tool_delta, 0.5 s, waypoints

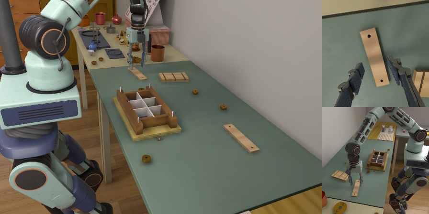R -89 508 1258, 0 100 0, 87 0 50, 56. Base. Camera 564, 3 51 86, 100 -6 0

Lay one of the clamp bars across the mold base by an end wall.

R498501534
